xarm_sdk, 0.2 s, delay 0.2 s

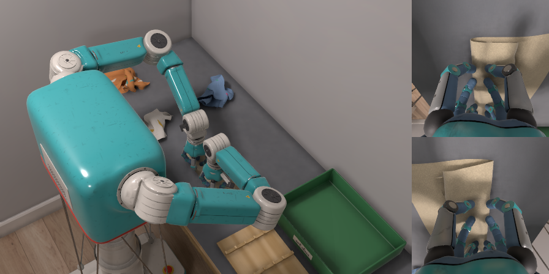R 351 -107 26, 1 2 -100, -69 72 1, 32, tips 0 -23 124, 23 0 124, 0 23 123, -23 0 123. L 351 11 24, 0 -1 -100, 73 69 -1, 26, tips 0 20 123, 19 0 122, 0 -19 123, -18 0 122. Base. Camera -270 -937 1484, 37 53 -76, 83 -55 2
right.set_servo_cartesian([350.6, -106.9, 25.6, 179.6, 0.9, -136.2])
right.set_gripper_position(215)
right.move_thumb(0.0, -22.6, 123.6)
right.move_index(23.0, 0.0, 123.5)
right.move_middle(0.0, 22.8, 123.4)
right.move_ring(-22.7, 0.0, 122.7)
left.set_servo_cartesian([351.4, 11.0, 24.3, -179.6, 0.7, 133.4])
left.set_gripper_position(172)
left.move_thumb(0.0, 20.1, 122.5)
left.move_index(19.1, 0.0, 122.3)
left.move_middle(0.0, -18.9, 122.5)
left.move_ring(-17.6, 0.0, 122.2)
base.move(0.0, 0.0, 0.0)

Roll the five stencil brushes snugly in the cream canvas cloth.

right.set_servo_cartesian([355.8, -107.6, 33.2, 179.3, 0.7, -136.3])
right.set_gripper_position(234)
right.move_thumb(0.0, -24.1, 123.6)
right.move_index(22.8, 0.0, 123.5)
right.move_middle(0.0, 23.1, 123.5)
left.set_servo_cartesian([358.8, 10.9, 33.9, -179.6, 0.7, 133.4])
left.set_gripper_position(185)
left.move_thumb(0.0, 21.7, 123.1)
left.move_index(21.2, 0.0, 122.8)
left.move_middle(0.0, -20.9, 123.1)
left.move_ring(-20.6, 0.0, 123.3)
base.move(0.2, 0.0, 0.0)
